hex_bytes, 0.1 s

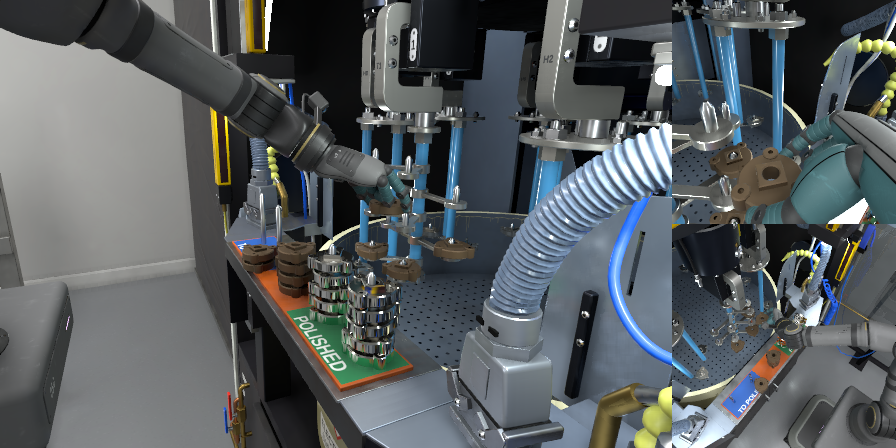R 72 145 588, 46 74 50, 74 0 -67, 32, tips 13 9 104, 13 69 105, 6 38 52. Base. Camera 1163, 0 29 96, 100 -1 0

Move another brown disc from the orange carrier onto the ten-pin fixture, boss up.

8657FE85E80080E800CAF800800800800800800800800800800800800
